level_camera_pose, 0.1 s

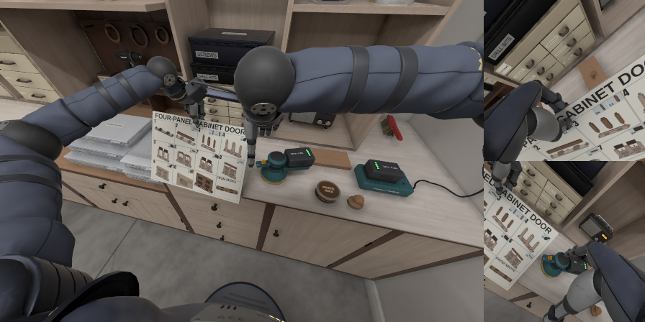R 33 275 310, 0 100 0, 21 0 98, 96, tips 15 -12 123, 21 106 124, 4 106 125, -13 107 122, -28 104 102. L -166 358 528, -3 99 -11, -31 -11 -95, 0, tips 14 -42 123, 22 -54 125, 7 -54 125, -10 -43 56, -22 -41 51. Base. Head 12 47. Camera 618, 0 73 68, 100 0 0
R508569328500600500521500598096t500500500i500500500m500500500r500500500l500500500 L458590382497599489469489405000t500500500i500500500m500500500r500500500l500500500 B500500500 E500500

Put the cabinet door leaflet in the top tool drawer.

L458590380496599488470487406000t505472486i498515493m498513493 E501500
